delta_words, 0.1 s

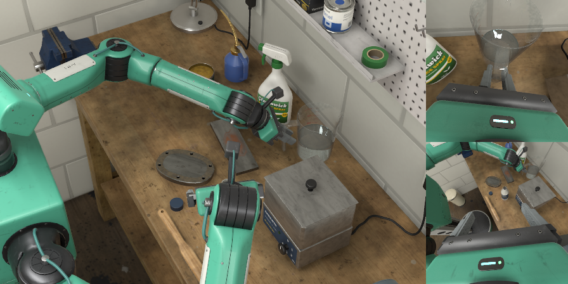R 4 1065 886, -10 68 73, 99 -2 16, 110. L 199 1446 1400, 70 70 15, 20 1 -98, 22. Camera 1528, -1 72 69, 100 1 0

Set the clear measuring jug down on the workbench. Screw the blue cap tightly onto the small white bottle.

R right 0 tipaway 0 L up 1 tipright 1 close 22
